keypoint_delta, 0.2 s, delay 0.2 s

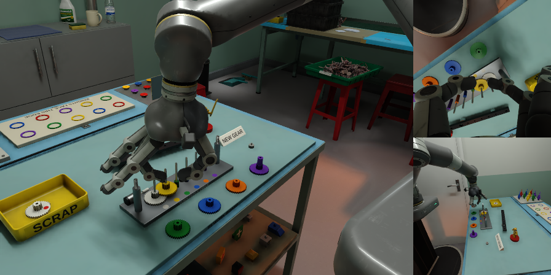R -58 386 522, -9 100 -2, -97 -9 -22, 20, tips 0 -23 157, 30 120 161, 0 21 160, -30 124 157. Base. Camera 493, 1 49 87, 100 -3 0

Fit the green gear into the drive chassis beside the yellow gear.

R510542468500500511516499465t500501500i500503497m500499500r500501499 B500500500
